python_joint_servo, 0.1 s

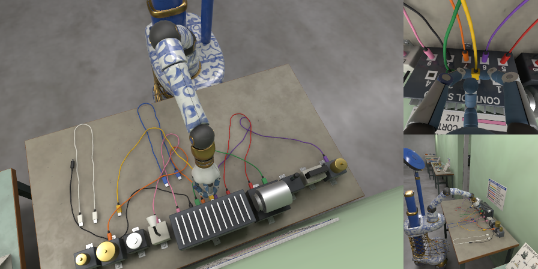R joints 36 34 37 85 -32 38 -50, 686 -119 98, 51 -8 -86, 43 88 18, 15, tips 0 -4 144, 13 18 141, 18 -10 95. Torso joints 401. Base. Camera 861 -229 1086, -37 16 -92, 34 94 2
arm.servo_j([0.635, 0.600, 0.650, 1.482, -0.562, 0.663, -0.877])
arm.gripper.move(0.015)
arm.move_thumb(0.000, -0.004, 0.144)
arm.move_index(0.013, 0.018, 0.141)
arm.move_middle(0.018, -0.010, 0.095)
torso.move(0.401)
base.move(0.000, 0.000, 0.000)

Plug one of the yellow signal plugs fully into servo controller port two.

arm.servo_j([0.614, 0.620, 0.642, 1.449, -0.570, 0.674, -0.873])
arm.gripper.move(0.000)
arm.move_thumb(0.000, 0.010, 0.135)
arm.move_index(-0.003, -0.002, 0.128)
